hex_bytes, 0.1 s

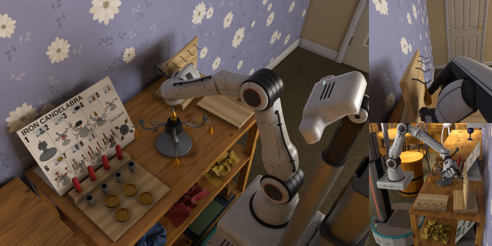R -15 987 1250, -29 68 67, 78 -23 58, 19, tips 21 38 177, 22 95 178, 9 62 105, -14 57 94, -30 55 85. Base. Camera 1154, 1 72 69, 100 -1 0

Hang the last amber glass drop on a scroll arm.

800800800800800800EA180180C8008017F0801800800800800800800800800800800800800
